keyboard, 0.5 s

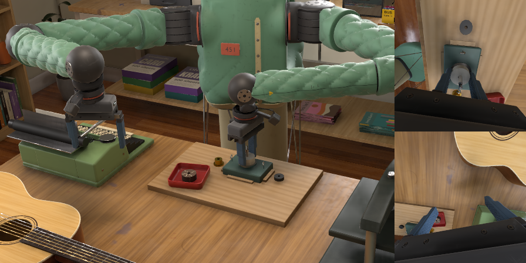R -299 717 1327, 0 100 0, -99 0 15, 110. L 75 881 1488, 0 100 0, -63 0 -78, 40. Camera 949, -4 47 88, 100 7 0

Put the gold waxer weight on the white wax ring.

L> d1 r16 z13
